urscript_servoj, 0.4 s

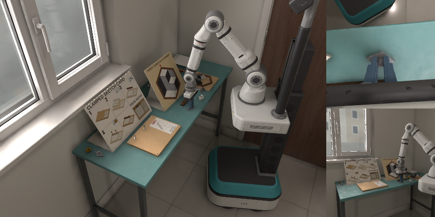R joints 6 36 132 5 17 12, 420 -31 23, -9 4 -100, 39 92 0, 10. Torso joints 481. Base. Camera 413 1506 1231, 10 -77 -63, -99 -12 -1
servoj([0.1016, 0.6368, 2.2979, 0.0913, 0.2990, 0.2109])
rq_move(231)
set_torso([0.481])
set_base([0.000, 0.000, 0.0000])

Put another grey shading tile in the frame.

servoj([0.1737, 0.5088, 2.3155, 0.0654, 0.4078, 0.2232])
rq_move(255)
